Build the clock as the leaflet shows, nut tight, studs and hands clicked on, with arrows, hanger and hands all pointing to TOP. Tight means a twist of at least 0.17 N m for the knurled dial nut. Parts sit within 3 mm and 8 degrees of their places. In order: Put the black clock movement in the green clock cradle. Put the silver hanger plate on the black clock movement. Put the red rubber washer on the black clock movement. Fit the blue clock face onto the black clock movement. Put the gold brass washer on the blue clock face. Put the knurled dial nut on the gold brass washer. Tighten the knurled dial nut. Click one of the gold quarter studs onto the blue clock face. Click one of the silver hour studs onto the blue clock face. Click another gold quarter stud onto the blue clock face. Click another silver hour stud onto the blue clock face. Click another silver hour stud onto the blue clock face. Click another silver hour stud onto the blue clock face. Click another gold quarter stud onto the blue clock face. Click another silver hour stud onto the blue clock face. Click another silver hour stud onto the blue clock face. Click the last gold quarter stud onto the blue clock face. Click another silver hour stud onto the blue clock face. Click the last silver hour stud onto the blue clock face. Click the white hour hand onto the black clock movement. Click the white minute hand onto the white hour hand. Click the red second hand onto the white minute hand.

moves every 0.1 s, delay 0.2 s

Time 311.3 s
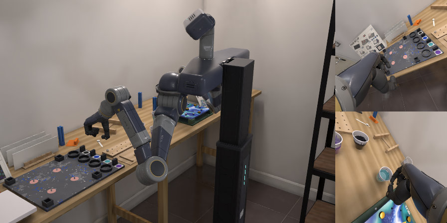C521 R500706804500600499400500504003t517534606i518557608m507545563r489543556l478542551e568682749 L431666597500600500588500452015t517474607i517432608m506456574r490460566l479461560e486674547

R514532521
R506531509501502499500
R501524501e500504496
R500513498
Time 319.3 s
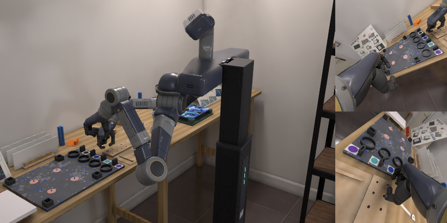C521 R421725695500600500428500430013t517527607i517567608m507543574r490540566l479539559e513680733 L431666597500600500588500452015t517474607i517432608m506456574r490460566l479461560e486674547

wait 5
R502507500
R502513500
R502514500
R502510500499501501500
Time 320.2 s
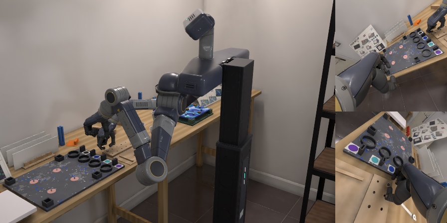C521 R422728695500600500428501430013t517527607i517567608m507543574r490540566l479539559e513681732 L431666597500600500588500452015t517474607i517432608m506456574r490460566l479461560e486674547

R502505500
R501501501
hold
hold
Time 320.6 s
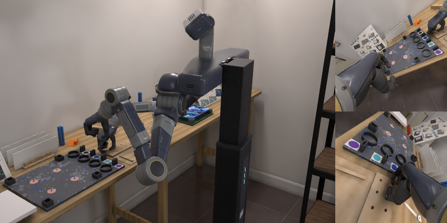C521 R422732695500600500428500431013t517527607i517567608m507543574r490540566l479539559e514682731 L431666597500600500588500452015t517474607i517432608m506456574r490460566l479461560e486674547

Rt500504500i500495500
Rt500505500
Ri501495500
Ri501495500
Rt500501500i501495500
Rt500502500i500495500
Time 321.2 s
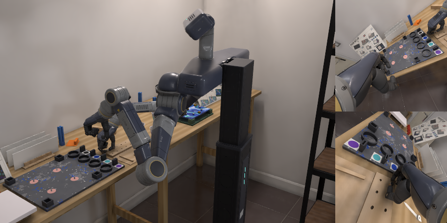C521 R422732695500600500428500431006t517532607i518562608m507543574r490540566l479539559e514682731 L431666597500600500588500452015t517474607i517432608m506456574r490460566l479461560e486674547

Rt500503500i500494500
Rt500500499i500499499
Rt501502498i501497497m500500499r500500499l500500499
Rt501505497i501495496m500500497r500500497l501500497
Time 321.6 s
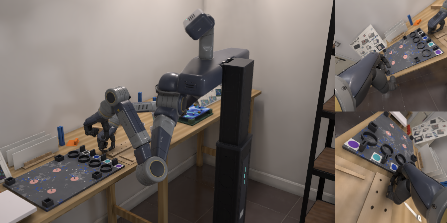C521 R422731695500600500428499431002t517533607i518557609m507543574r490540566l479539559e514682731 L431666597500600500588500452015t517474607i517432608m506456574r490460566l479461560e486674547

hold
R502496500t500506498i501493497m500500497r500500497l501501497
R502491500m500500497r500500497l501501497
R501482501m500500497
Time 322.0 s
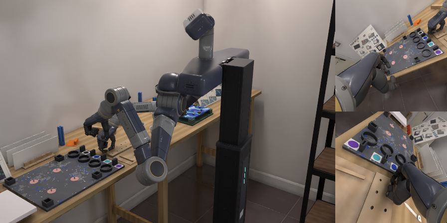C521 R421732695500600500428500431002t518534606i518557608m507543571r490540564l479539557e514682731 L431666597500600500588500452015t517474607i517432608m506456574r490460566l479461560e486674547

R503471503500502500500t500506497m500500497r500500497l500500498e498492509
R509462513500505500500e505493515
R517459525500507500500m500500497r500501497l500500498e513496518
R526471538500508500500e524503518
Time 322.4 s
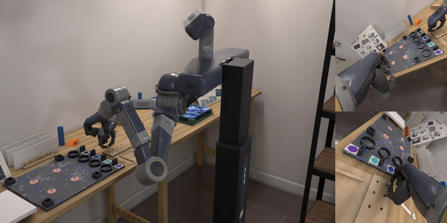C521 R422724696500600500427499432002t518534606i518557608m507543568r490540560l479540554e514681733 L431666597500600500588500452015t517474607i517432608m506456574r490460566l479461560e486674547

R532486548500509499500e533508516
R535494552500509499500m500501498r500501498l500501499e536510512
R535497552500508499500e536510509
R535498552500508499500e534509507
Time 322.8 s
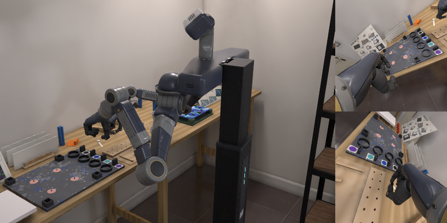C521 R432711711499600500419499441002t518534606i518557608m507543565r490541558l479540552e525682741 L431666597500600500588500452015t517474607i517432608m506456574r490460566l479461560e486674547

R535497552500508499500e532507505
R535497552500508500500m500501499r500501499l500501499e530504503
R535498553500509500500e527502503
R535498552500509499500
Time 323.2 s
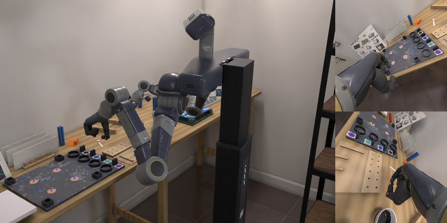C521 R447710734500600500412500452002t518534606i518557608m507544563r490542556l478541551e540686744 L431666597500600500588500452015t517474607i517432608m506456574r490460566l479461560e486674547

R534497552500508499500
R534497552500508500500
R534497552500508500500
R534497552500508499500e516492509
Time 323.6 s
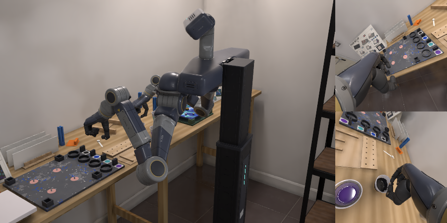C521 R462709758499600500407499465003t518534606i518557608m507545562r490543556l478542551e552687745 L431666597500600500588500452015t517474607i517432608m506456574r490460566l479461560e486674547

R534497552500509499500e515490511
R535497552500509500500e513489511
R534497551500508500500e511488511
R534497551501508500500e509485513
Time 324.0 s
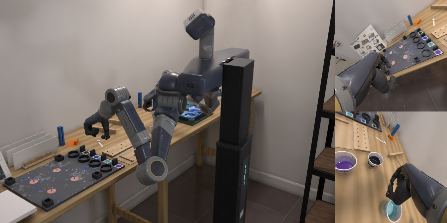C521 R477708781500600499403500477003t518534606i518557608m507545562r490543556l478542551e559684748 L431666597500600500588500452015t517474607i517432608m506456574r490460566l479461560e486674547

R534497551501509500500
R534496551500509499500
R534497551500508499500
R533503550501508500500
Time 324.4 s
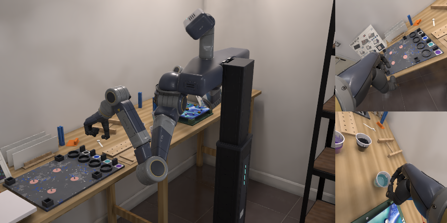C521 R492706804499600500400499490003t518534606i518557608m507545562r490543556l478542551e563678753 L431666597500600500588500452015t517474607i517432608m506456574r490460566l479461560e486674547

R531510546501509500500
R522522533501508500500
R512532518501506500500
R505530507501504499500
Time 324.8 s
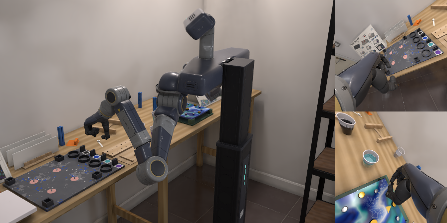C521 R507708827499600499400500503003t518534606i518557608m507545562r490543556l478542551e563668761 L431666597500600500588500452015t517474607i517432608m506456574r490460566l479461560e486674547

R502522501501503499500
R500512499
hold
hold
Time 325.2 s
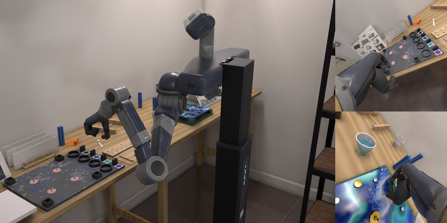C521 R510721832500600499401500510003t518534606i518557608m507545562r490543556l478542551e560668761 L431666597500600500588500452015t517474607i517432608m506456574r490460566l479461560e486674547

hold
Rt500505498i502492496
hold
R500499498
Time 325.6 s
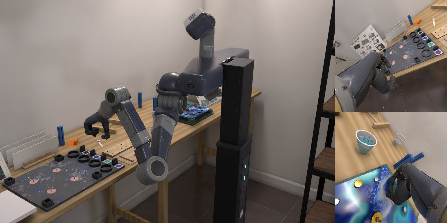C521 R510722832500600500401500511003t518534606i518557608m507545562r490543556l478542551e560669760 L431666597500600500588500452015t517474607i517432608m506456574r490460566l479461560e486674547

hold
R500499498
hold
hold
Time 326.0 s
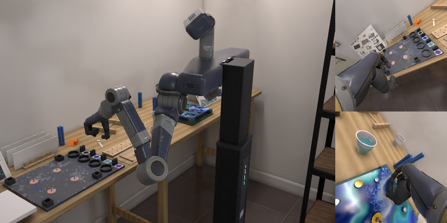C521 R510722832500600500401500511003t517534607i520556609m507545562r490543556l478542551e560669760 L431666597500600500588500452015t517474607i517432608m506456574r490460566l479461560e486674547

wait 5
R499501500
R497502501501499500500
R498503500
R500503500
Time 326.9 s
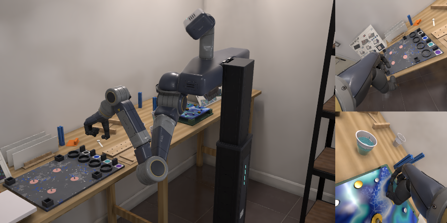C521 R509722832500600500401500510003t517534607i520556609m507545562r490543556l478542551e560669760 L431666597500600500588500452015t517474607i517432608m506456574r490460566l479461560e486674547

R501503499
R500502499
hold
hold
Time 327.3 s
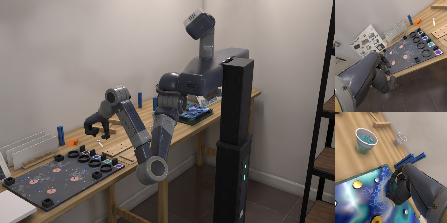C521 R509723832500600500400500510003t517534607i520556609m507545562r490543556l478542551e559669760 L431666597500600500588500452015t517474607i517432608m506456574r490460566l479461560e486674547

hold
R501501499
R501503499
R500504499
R500504499
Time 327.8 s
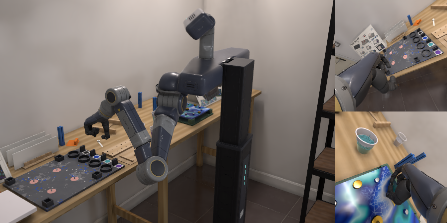C521 R509724832500600500400500510003t517534607i520556609m507545562r490543556l478542551e559669760 L431666597500600500588500452015t517474607i517432608m506456574r490460566l479461560e486674547

hold
hold
R500501499t501504498i500495496
R501499499t500501500i500498499
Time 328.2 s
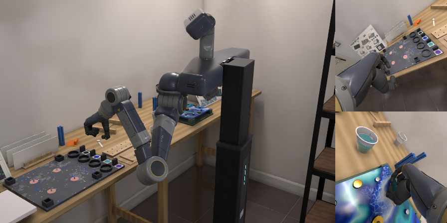C521 R509725832500600501400500510003t517533607i520556608m507545562r490543556l478542551e559669760 L431666597500600500588500452015t517474607i517432608m506456574r490460566l479461560e486674547

Rt500499500i500501500
R501497499500501500500t500497500i500502500
R504487496499503500500t500496500i500504500e511502498
R508475492497506501500t500496500i500504500
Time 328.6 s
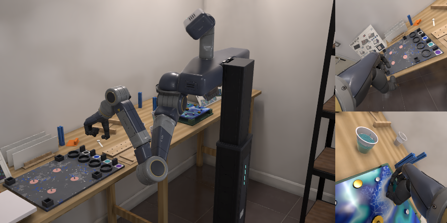C521 R509725832500600500400500510003t517533607i519557608m507545562r490543556l478542551e559669760 L431666597500600500588500452015t517474607i517432608m506456574r490460566l479461560e486674547

R517464485494514502500t500493501i499510500m500499505r500500503l500499504
R526457478492521502500t500497500m500498507r500499503l500499503
R530454474490524503500m500499508r500498507l501498505
R531452474489526504500i499501499m499500506r500499504l500499502
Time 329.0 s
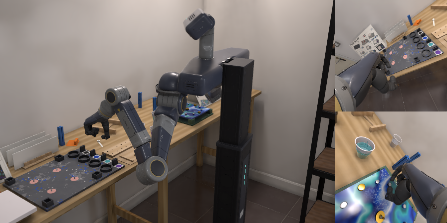C521 R512715828498600496402499521012t517527607i519563608m507545563r490542556l478541551e567673757 L431666597500600500588500452015t517474607i517432608m506456574r490460566l479461560e486674547

R531452474490526505500t500500499m499500505r500500504l501498503e524509483
R531453474491525506500r500500502l501499503e522506484
R528458475492523506500r500500502
R524464479493520506500r500500502
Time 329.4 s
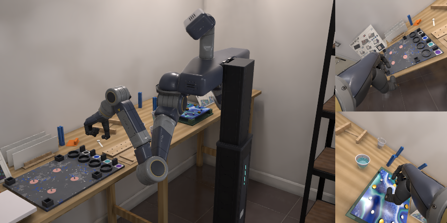C521 R525694817488598485418499557015t517526607i518568607m506544573r490541562l478539556e578679748 L431666597500600500588500452015t517474607i517432608m506456574r490460566l479461560e486674547

R519473484494514505500l500500501
R514480489496510503500r500499501l500500501
R508489494r500499501
R503496498499501501500
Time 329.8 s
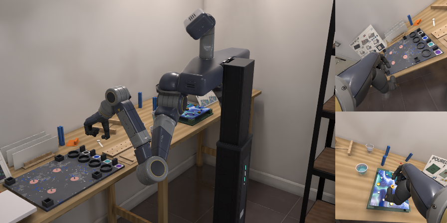C521 R535678807474595481438499579015t517526606i518568607m506543574r490541565l479539558e584681743 L431666597500600500588500452015t517474607i517432608m506456574r490460566l479461560e486674547

hold
R501500500500500500500
R500499499
R500495499e501496500 L501496499e500496500
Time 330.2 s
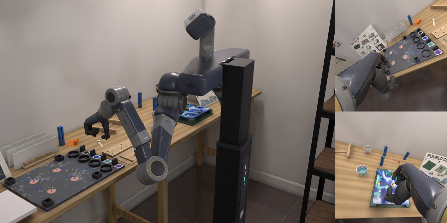C521 R537675806472594480442500582015t517526606i517568607m506543574r490540566l479539559e584681743 L431666597500600500588500452015t517474607i517432608m506456574r490460566l479461560e486674547

R501488499e502488500 L501489499e500489500
R501481500e501482500 L501481499e499481500
R501476499e500478502 L501475499e497476498
R501475499e500478502 L501475499e497476498
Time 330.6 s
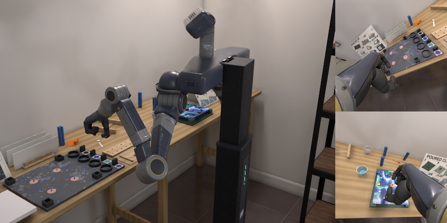C521 R537673806472594480442500582015t517526606i517568607m506543574r490540566l479539559e585678743 L431663597500600500588500452015t517474607i517432608m506456574r490460566l479461560e486671547

R501477499e500479501 L501477499e498478499
R501479499e500480500 L501479499e500480500
R501480499e500480499 L501481499e501481501
R501480499e500480500 L501480499e501480500
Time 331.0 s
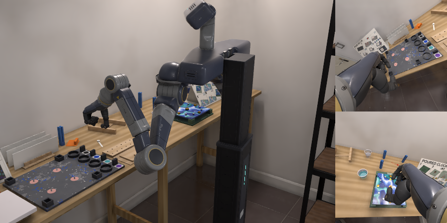C521 R537662806472594480442500582015t517526606i517568607m506543574r490540566l479539559e585669744 L431653597500600500588500452015t517474607i517432608m506456574r490460566l479461560e485661546

R501482499e500481499 L501482499e502482501
R501488499e499485497 L501489499e505488503
L501496499
hold
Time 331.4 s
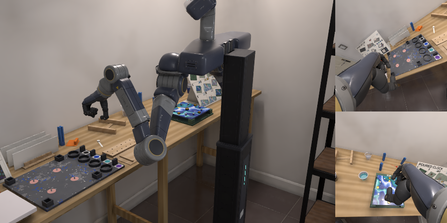C521 R537654806472594480442500582015t517526606i517568607m506543574r490540566l479539559e585660744 L431644597500600500588500452015t517474607i517432608m506456574r490460566l479461560e485652546

hold
hold
hold
hold
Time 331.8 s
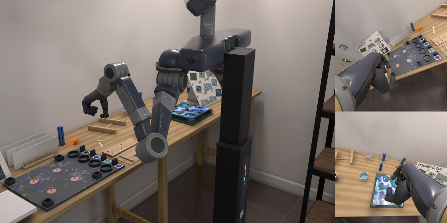C521 R537653806472594480442500582015t517526606i517568607m506543574r490540566l479539559e585658743 L431643597500600500588500452015t517474607i517432608m506456574r490460566l479461560e486651547

B499496501
B499491502
R502500501 B498485503
B497480503
B497475504
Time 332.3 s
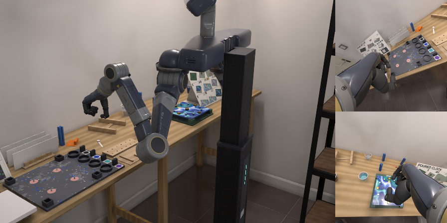C521 R537653807472594481442500582015t517526606i518568607m506543574r490540566l479539559e586658744 L432644597500600501588500452015t517474607i517432608m506456574r490460566l479461560e487651548

B496470505
L501499501 B495465506
B495461507
B495457508
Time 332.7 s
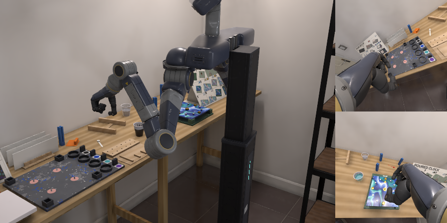C521 R541653816472594480441500581015t517526606i517568607m506543574r490540566l479539559e591658754 L439643605500600500588500453015t517474607i517432608m506456574r490460566l479461560e495651556

B494453509
B493449509
B493446509
B493443510
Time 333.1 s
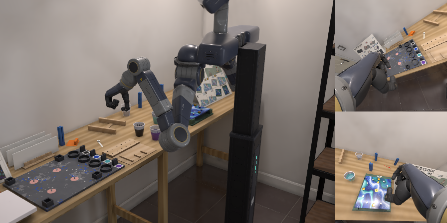C521 R548653831473594479439500579015t517526606i517568607m506543574r490540566l479539559e599658770 L451643618500600500590500455015t517474607i517432608m506456574r490460566l479461560e508651570

B493440511
B492437511
B492436512
B492435512
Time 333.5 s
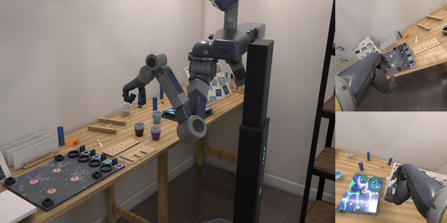C521 R558653852473594479437500577015t517526606i517568607m506543574r490540566l479539559e610658793 L467643636500600500591500458015t517474607i517432608m506456574r490460566l479461560e525651590

B492433512
B491432512
B491432512
B492433512
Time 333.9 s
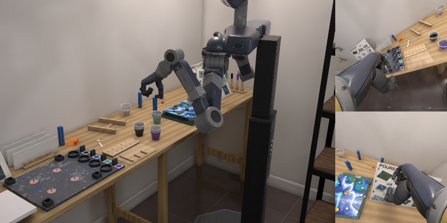C521 R566653873474594478434500575015t517526606i517568607m506543574r490540566l479539559e622658819 L482643654500600500592500461015t517474607i517432608m506456574r490460566l479461560e545651613

B492434512
B492434512
B492436511
B492438511
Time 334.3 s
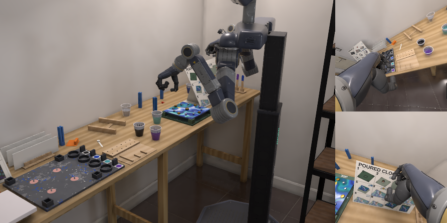C521 R576653902475594476431500572015t517526606i517568607m506543574r490540566l479539559e633658846 L502643680500600500594500465015t517474607i517432608m506456574r490460566l479461560e563651638

B492440511
B493442510
B493446509
B493449509
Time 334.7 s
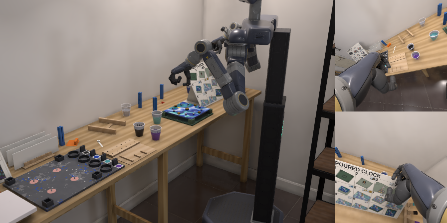C521 R583653925476594476429500570015t517526606i517568607m506543574r490540566l479539559e642658872 L517643701500600500595500468015t517474607i517432608m506456574r490460566l479461560e580651661

B494452509
B495456508
B495461507
B495466506
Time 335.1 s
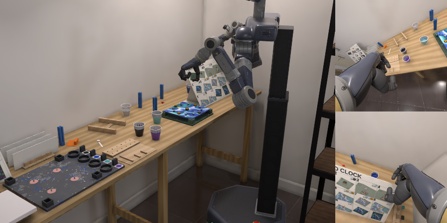C521 R589653945477594475427500568015t517526606i517568607m506543574r490540566l479539559e649658893 L529643719500600500596500471015t517474607i517432608m506456574r490460566l479461560e593651681

B496470505
B497475505
B498480504
B498486503
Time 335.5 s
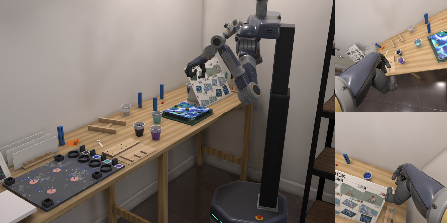C521 R592653959477594474425500567015t517526606i517568607m506543574r490540566l479539559e653658908 L537643732500600500596500473015t517474607i517432608m506456574r490460566l479461560e602651695

B498491501
hold
hold
hold
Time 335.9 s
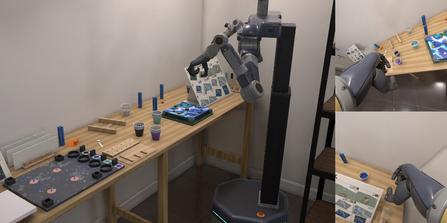C521 R594653965477594474425500566015t517526606i517568607m506543574r490540566l479539559e655658915 L540643737500600500597500474015t517474607i517432608m506456574r490460566l479461560e605651701

hold
hold
hold
hold
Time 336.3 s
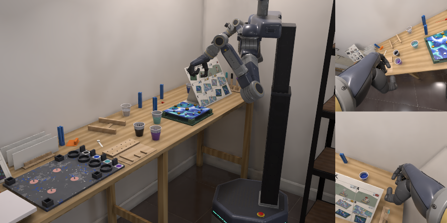C521 R594653964477594474425500566015t517526606i517568607m506543574r490540566l479539559e655658915 L540643737500600500597500474015t517474607i517432608m506456574r490460566l479461560e605651701

hold
hold
hold
hold
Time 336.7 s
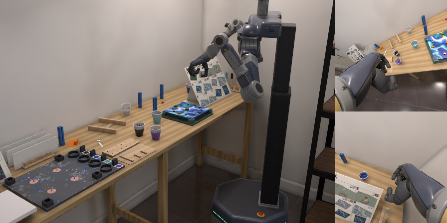C521 R594653965477594474425500566015t517526606i517568607m506543574r490540566l479539559e655658915 L540643737500600500596500474015t517474607i517432608m506456574r490460566l479461560e605651701

hold
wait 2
R499503511500499500500
R497507524
R496511532500498500500
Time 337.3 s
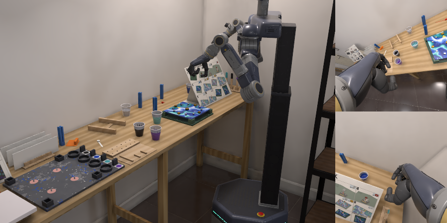C521 R594653965477594474425500566015t517526606i518568607m506543574r490540566l479539559e655658915 L540643737500600500597500474015t517474607i517432608m506456574r490460566l479461560e605651701

R495514536500498500500
R496520533501498500500
R497526526501498500500
R499533515501498500500
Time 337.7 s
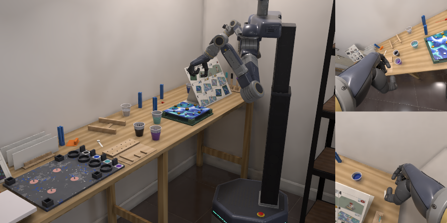C521 R591659980478594473423501563015t517526606i517568607m506543574r490540566l479539559e652653920 L540643737500600500597500474015t517474607i517432608m506456574r490460566l479461560e605651701

R500538506501498500500
R500541500e500513489
R501541499e501513488
R502541499e499513489
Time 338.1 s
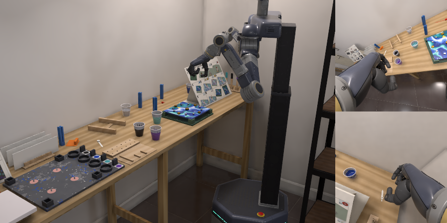C521 R590675986480594472420501561015t517526606i517568607m506543574r490540566l479539559e650654920 L540643737500600500597500474015t517474607i517432608m506456574r490460566l479461560e605651701

R501541499e497511490
R500540499
R501540499
R502541499
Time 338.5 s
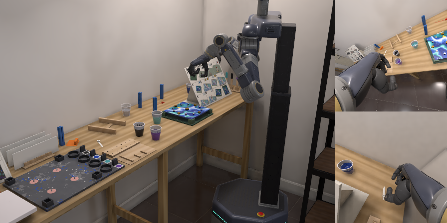C521 R591693986480594472420501561015t517526606i517568607m506543574r490540566l479539559e649659916 L540643737500600500597500474015t517474607i517432608m506456574r490460566l479461560e605651701

R501540500
R500539500
R501536500
R501529499
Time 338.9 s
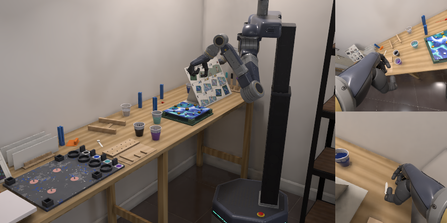C521 R591712986480594472420501561015t517526606i517568607m506543574r490540566l479539559e646662913 L540643737500600500597500474015t517474607i517432608m506456574r490460566l479461560e605651701

R501521499
R501510499
R501502500
hold
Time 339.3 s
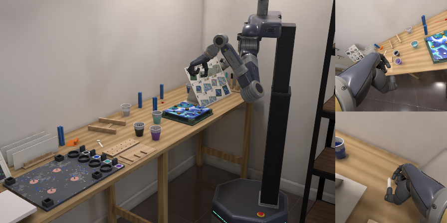C521 R591724986480594472420501561015t517526606i517568607m506543574r490540566l479539559e643662913 L540643737500600500597500474015t517474607i517432608m506456574r490460566l479461560e605651701

hold
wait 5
R501507500
R502515500500501501500
R502519500500502501500
